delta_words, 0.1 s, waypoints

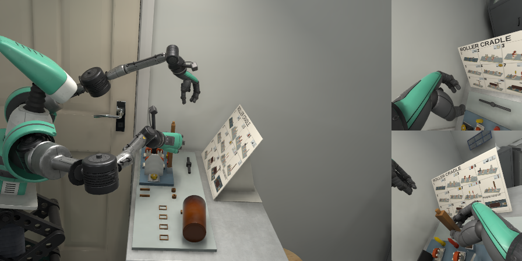R -30 615 1499, -5 45 89, 100 3 4, 9, tips 15 34 124, 24 57 126, 5 58 125, -11 43 56, -22 42 51. L 21 484 1633, 0 100 0, -67 0 -74, 37, tips 15 -21 124, 24 -73 125, 6 -73 125, -10 -40 66, -22 -39 59. Base. Camera 1648, 4 35 93, 99 -10 0

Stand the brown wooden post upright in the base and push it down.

R down 8 tipaway 0 close 8t505527489i497484494m500487494r500500500l501499501 L up 1 away 1 tipaway 0 open 1t501500500i500500500r500500500l500500500 B500500500
